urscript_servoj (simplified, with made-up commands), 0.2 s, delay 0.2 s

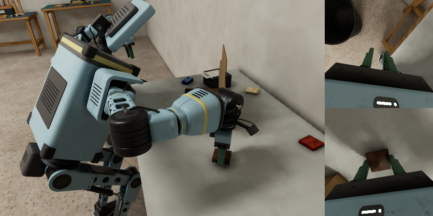R joints 99 118 -65 116 102 -85 55, 282 -589 835, 0 0 -100, -83 -56 0, 57. L joints 151 66 -87 126 105 -100 61, 427 290 944, 17 -1 -99, -1 -100 0, 30. Torso joints 255. Base. Camera -210 -986 1396, 47 72 -51, 81 -58 -7
right: servoj([1.7320, 2.0659, -1.1384, 2.0179, 1.7751, -1.4902, 0.9653])
right: rq_move(122)
left: servoj([2.6320, 1.1491, -1.5124, 2.2038, 1.8378, -1.7391, 1.0698])
left: rq_move(185)
set_torso([0.255])
set_base([0.000, 0.000, 0.0000])

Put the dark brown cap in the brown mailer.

right: servoj([1.7535, 2.0767, -0.9058, 1.9953, 1.8790, -1.7192, 0.9744])
right: rq_move(138)
left: servoj([2.6334, 1.1509, -1.5112, 2.2045, 1.8393, -1.7398, 1.0692])
set_base([0.000, 0.000, -0.0003])
